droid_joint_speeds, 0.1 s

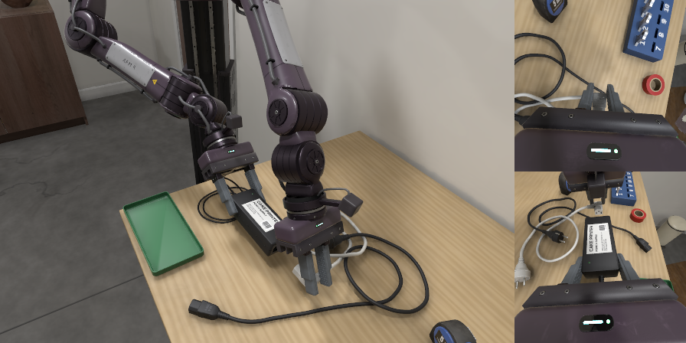R joints 38 -3 -77 62 3 -35 -143, 561 212 102, 64 46 -61, 67 -73 15, 60. L joints 77 -8 126 37 25 12 87, 721 353 84, 43 23 -87, 69 -71 15, 24. Torso joints 860. Camera 1105 282 606, -79 -7 -61, -10 100 1

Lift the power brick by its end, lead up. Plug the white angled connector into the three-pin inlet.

[0.01, 0.00, -0.03, 0.04, 0.00, -0.02, -0.02, 0.55, 0.07, 0.01, 0.02, 0.07, 0.17, -0.04, -0.02, 1.00, 0.000]
